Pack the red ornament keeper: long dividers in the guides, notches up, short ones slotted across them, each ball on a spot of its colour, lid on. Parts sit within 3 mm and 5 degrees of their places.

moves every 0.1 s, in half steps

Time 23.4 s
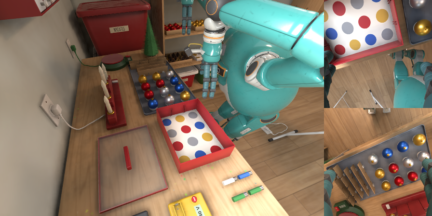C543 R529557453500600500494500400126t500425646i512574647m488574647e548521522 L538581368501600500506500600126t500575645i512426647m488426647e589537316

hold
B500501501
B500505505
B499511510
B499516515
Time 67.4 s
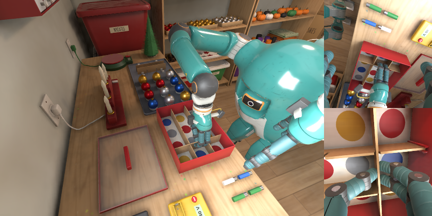C543 R532623332502599486530486405000t500492645i512508647m488508647e517555413 L560581300485597521419500441126t500575645i512426647m488426647e640529265

Rt500498500i500502500m500502500
Rt500497500i500503500m500503500
Rt500496500i500504500m500504500
Rt500494500i500505500m500505500
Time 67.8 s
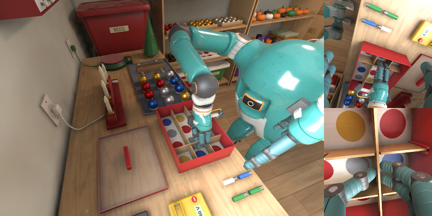C543 R532624332502599487530486405006t500488645i512511647m488511647e517555413 L560581300485597521419500441126t500575645i512426647m488426647e640529265

hold
Ri500503500m500503500
hold
R498498499
R498486499
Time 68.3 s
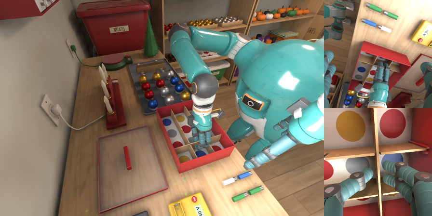C543 R532623332502599487530486405014t500484645i512515647m488515647e517555413 L560581300485597521419500441126t500575645i512426647m488426647e640529265

R500472500
R500458500
R499450504
R492440524e504468528
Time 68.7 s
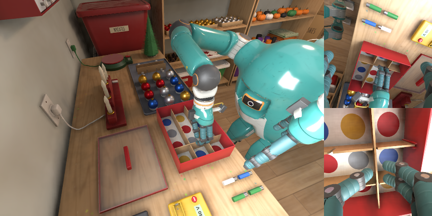C543 R532615332502599486530486405014t500484645i512515647m488515647e518551414 L560581300485597521419500441126t500575645i512426647m488426647e640529265

R483440550e499466554
R474460578e492480581
R467486598e487496600
R463502607500498497500e490506610
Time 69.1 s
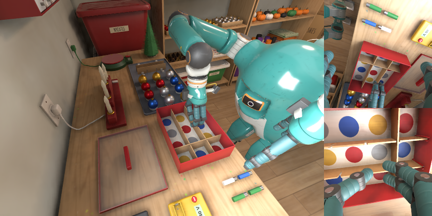C543 R526607347502599486530486406014t500484645i512515647m488515647e517547430 L560581300485597521419500441126t500575645i512426647m488426647e640530265

R463502607e499506609
R464502605e507508605
R464500605e514510605
R465500606e520512600
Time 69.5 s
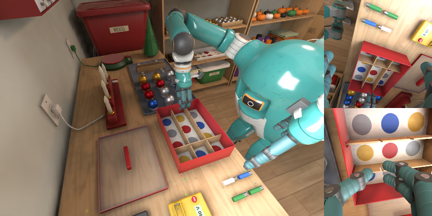C543 R518607370503599485530485406014t500484645i512515647m488515647e518549454 L560581300485597521419500441126t500575645i512426647m488426647e640530265

R465500606e529510599
R465500604e535510594
R464500605e540512590
R464500605e545510584
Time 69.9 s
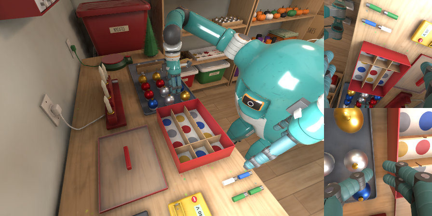C543 R511607393503599485530485406014t500484645i512515647m488515647e525551475 L560581300485597521419500441126t500575645i512426647m488426647e640530265

R464502605
R464500605501500498500
R464500605
R465500606500500500500
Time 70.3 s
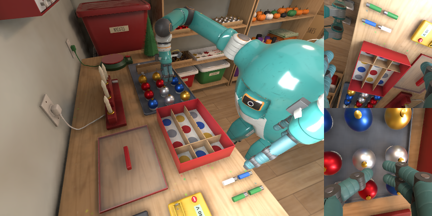C543 R503607416504599485530484406014t500484645i512515647m488515647e536554490 L560581300485597521419500441126t500575645i512426647m488426647e640530265

R464500605
R465500606
R465500606501500498500
R465500606
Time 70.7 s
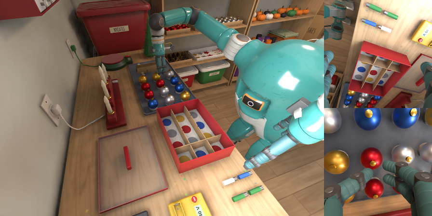C543 R495607438504599484530484406014t500484645i512515647m488515647e546556500 L560581300485597521419500441126t500575645i512426647m488426647e640530265

R464500605
R465500604500500500500
R464500605
R465500606
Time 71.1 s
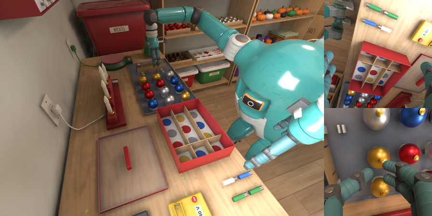C543 R487607461505598483530483406014t500484645i512515647m488515647e551557504 L560581300485597521419500441126t500575645i512426647m488426647e640530265

R466504602
R471522588
R477540568
R486544539
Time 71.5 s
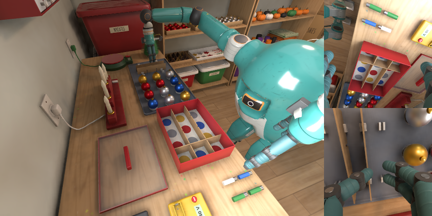C543 R481611480505598483530483406014t500484645i512515647m488515647e551558504 L560581300485597521419500441126t500575645i512426647m488426647e640530265

R494534515
R500518503500500500500
R501506498
hold
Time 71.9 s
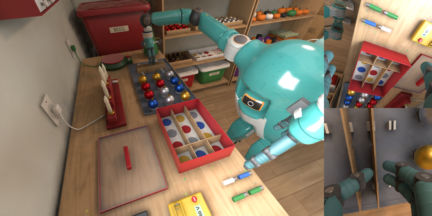C543 R480616481505598483530482406014t500484645i512515647m488515647e551559504 L560581300485597521419500441126t500575645i512426647m488426647e640530265

hold
R500512500
R503522500501500498500
R503524500
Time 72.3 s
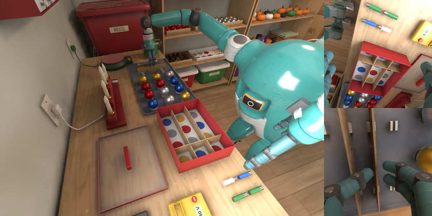C543 R480619481506599484530483406014t500484645i512515647m488515647e551559504 L560581300485597521419500441126t500575645i512426647m488426647e640530265

R500520500
R500518500
R500516500
R500510500
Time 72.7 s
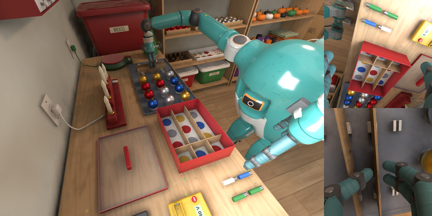C543 R480622481506599484530483406014t500484645i512515647m488515647e551560504 L560581300485597521419500441126t500575645i512426647m488426647e640530265

hold
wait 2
Rt500505500i500495500m500495500
hold
Rt500505500i500495500m500495500
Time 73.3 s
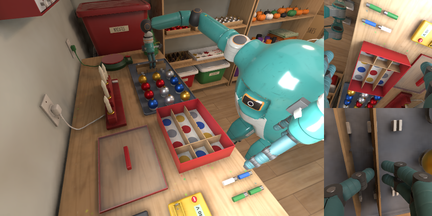C543 R480623481506599484530483406007t500487645i512512647m488512647e551560504 L560581300485597521419500441126t500575645i512426647m488426647e640530265

Rt500505500i500494500m500494500
Rt500505500i500495500m500495500
Rt500505500i500495500m500495500
Rt500503498i500497498m500497498
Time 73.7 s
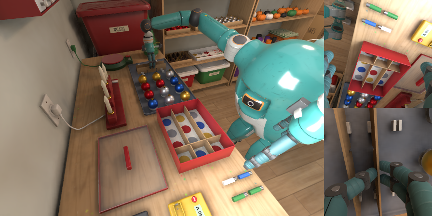C543 R480623481506599484530483406000t500491646i512508648m488508648e551560504 L560581300485597521419500441126t500575645i512426647m488426647e640530265

Rt500507496i500494497m500494497
Rt500512493i500491495m500491495
hold
R500494500t500512494i500490496m500490496
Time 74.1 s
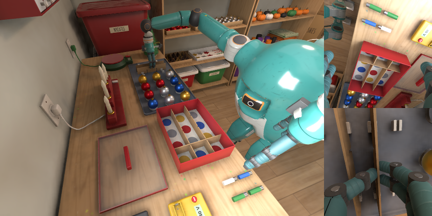C543 R480623481506599484530483406000t500492645i512507646m488507646e551560504 L560581300485597521419500441126t500575645i512426647m488426647e640530265

R500484500
R500474500
R500470500
R500460500
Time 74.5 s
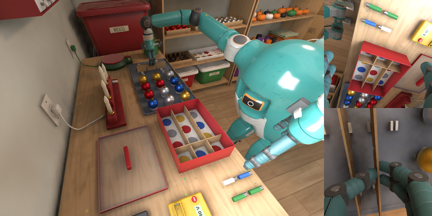C543 R480618481506599484530483406000t500492645i512507647m488507647e551559504 L560581300485597521419500441126t500575645i512426647m488426647e640530265

R500444500
R504430488
R510422470
R518436443
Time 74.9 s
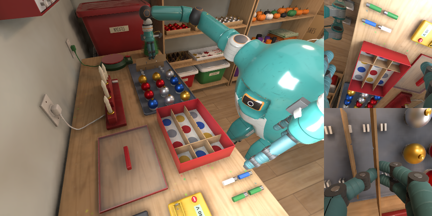C543 R481604479505599484530483406000t500492645i512507647m488507647e551558504 L560581300485597521419500441126t500575645i512426647m488426647e640530265

R527466418
R532490404501500498500
R534498398
R533500400
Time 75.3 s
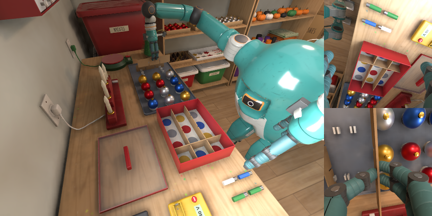C543 R488600460506599485530484406000t500492645i512507647m488507647e549557503 L560581300485597521419500441126t500575645i512426647m488426647e640529265

R534502398
R533500400e476490479
R534500401501500498500e469492474
R534498398e461496468
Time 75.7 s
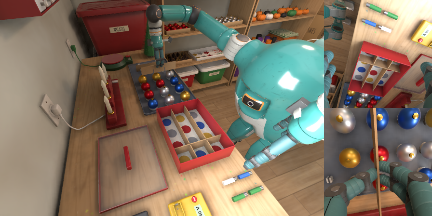C543 R495599438506599486530485406000t500492645i512507647m488507647e544556498 L560581300485597521419500441126t500575645i512426647m488426647e640530265

R535502399e456498462
R533500400e455494456
R533500400500500497500
R533500400
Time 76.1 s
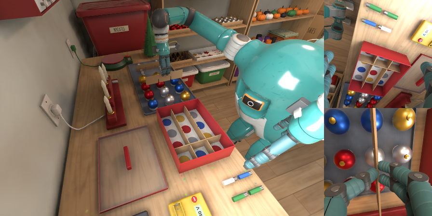C543 R503600417507599487530485406000t500492645i512507647m488507647e534555489 L560581300485597521419500441126t500575645i512426647m488426647e640529265

R534500401
R534500398
R534500398500500500500e458486426
R533500400
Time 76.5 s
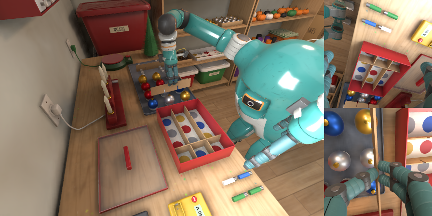C543 R510600395507599487530486406000t500492645i512507647m488507647e524553474 L560581300485597521419500441126t500575645i512426647m488426647e640529265

R535498399501500498500
R534500401
R534500401e477486408
R534500401
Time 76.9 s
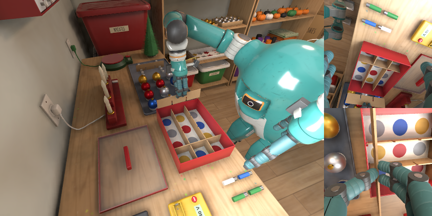C543 R518600373508599489530487405000t500492645i512507647m488507647e517551455 L560581300485597521419500441126t500575645i512426647m488426647e640530265

R534498401
R531500406500500500500
R529502414501502498500
R523508435
